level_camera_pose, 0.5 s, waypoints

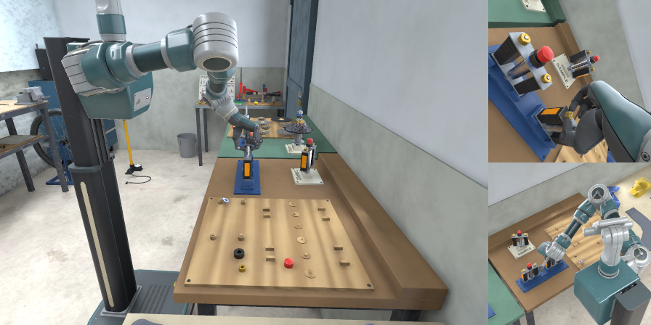R 19 334 903, 7 94 -34, 97 1 22, 7, tips 18 31 107, 18 61 108, 7 43 66, -9 41 58, -22 40 53. Base. Camera 440, 0 38 92, 100 -1 0
R505583476507594466597501522007t500500500i500500500m500500500r500500500l500500500 B500500500

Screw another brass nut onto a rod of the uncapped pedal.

R505583476527594480558500581007t500500499i500501500m500500508r500498505l500500505
